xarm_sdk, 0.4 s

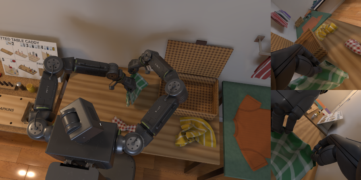R 559 -138 226, 0 0 -100, 1 100 0, 0, tips 15 38 102, 18 50 104, 4 42 105, -10 43 102, -23 44 92. L 432 -138 226, 0 0 -100, 0 100 0, 0, tips 12 -30 105, 17 -43 106, 3 -42 105, -11 -39 102, -23 -39 92. Base. Camera -160 -248 1420, 45 6 -89, 14 -99 1
right.set_servo_cartesian([559.4, -138.3, 226.3, 180.0, 0.1, 179.6])
right.set_gripper_position(0)
right.move_thumb(15.4, 38.3, 102.4)
right.move_index(18.2, 50.3, 104.1)
right.move_middle(4.2, 41.7, 105.1)
right.move_ring(-10.2, 42.7, 102.4)
right.move_little(-23.1, 43.9, 91.8)
left.set_servo_cartesian([432.2, -138.1, 225.9, 179.9, 0.0, 179.8])
left.set_gripper_position(1)
left.move_thumb(12.2, -30.1, 104.8)
left.move_index(16.8, -43.3, 105.7)
left.move_middle(2.6, -42.4, 105.1)
left.move_ring(-10.8, -38.9, 101.9)
left.move_little(-23.4, -39.3, 92.0)
base.move(0.0, 0.0, 0.0)

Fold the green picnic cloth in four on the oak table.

right.set_servo_cartesian([557.7, -140.5, 212.5, 180.0, 0.1, 179.6])
right.move_thumb(16.0, 57.4, 92.0)
right.move_index(17.1, 40.7, 100.5)
right.move_middle(4.3, 34.7, 101.6)
right.move_ring(-10.2, 42.6, 102.4)
left.set_servo_cartesian([432.4, -140.1, 211.3, 180.0, 0.0, 179.8])
left.set_gripper_position(0)
left.move_thumb(16.4, -58.6, 91.2)
left.move_index(16.4, -28.1, 98.5)
left.move_middle(3.8, -34.5, 101.1)
left.move_ring(-10.7, -39.4, 101.7)
left.move_little(-23.4, -39.9, 91.9)
